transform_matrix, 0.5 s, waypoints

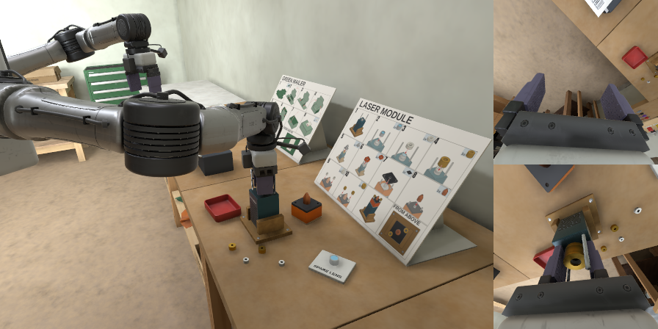R 432 -531 125, 0 0 -100, -67 -74 0, 34. L 441 -80 330, 0 0 -100, 0 -100 0, 94. Base. Camera -128 -963 495, 69 60 -40, 63 -77 -6
right matrix: 0.738 -0.674 -0.002 0.432 -0.674 -0.738 0.004 -0.531 -0.004 -0.002 -1.000 0.125; gripper: 0.034
left matrix: 1.000 0.000 0.000 0.441 0.000 -1.000 0.000 -0.080 0.000 0.000 -1.000 0.330; gripper: 0.094
base: 0.000 0.000 0.000

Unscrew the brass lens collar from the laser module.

right matrix: 0.608 -0.794 0.000 0.433 -0.794 -0.608 0.004 -0.531 -0.004 -0.002 -1.000 0.124; gripper: 0.049
left matrix: 1.000 0.000 0.000 0.441 0.000 -1.000 0.001 -0.080 0.000 -0.001 -1.000 0.330
